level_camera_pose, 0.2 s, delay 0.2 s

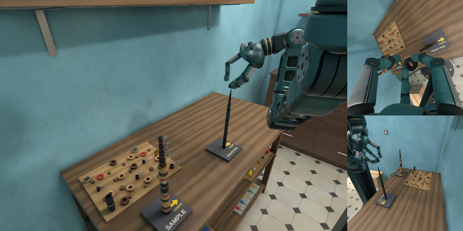R 220 255 715, -56 83 5, 78 55 -30, 31, tips 0 -20 151, 22 12 152, -22 13 152. Base. Camera 625, -2 49 87, 100 3 0
R555564429444583505578555470031t500500500i500500500m500500500 B500500500

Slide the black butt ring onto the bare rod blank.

R556570436444583506578554470016t500499500i494496498m507496498
